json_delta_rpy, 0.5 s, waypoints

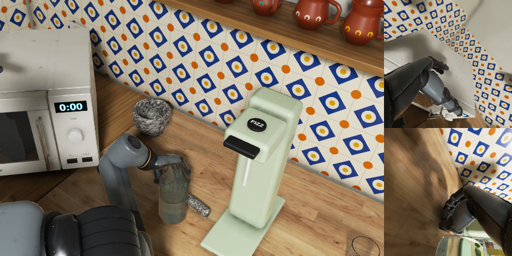R 500 -419 931, -34 -33 -88, 60 -80 7, 30, tips 17 15 124, 25 59 124, 6 64 125, -13 57 121. L 615 22 1305, 32 -86 -40, -86 -44 26, 96, tips 17 13 122, 29 -106 124, 6 -107 125, -18 -107 121. Camera -291 -247 1831, 74 -20 -64, -20 -98 6

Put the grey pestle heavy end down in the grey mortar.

{"right": {"position": {"x": 47.6, "y": -8.5, "z": 0.2}, "rotation": {"roll": 5.5, "pitch": -7.5, "yaw": -13.9}, "grip": 0.15, "thumb": {"thumb_x": 0.0, "thumb_y": 12.0, "thumb_z": -1.0}, "index": {"index_x": 0.0, "index_y": -3.9, "index_z": -1.0}, "middle": {"middle_x": 0.0, "middle_y": -3.2, "middle_z": -1.5}, "ring": {"ring_x": 0.0, "ring_y": -2.1, "ring_z": -1.1}}, "left": {"position": {"x": 0.4, "y": 0.2, "z": -0.2}}}
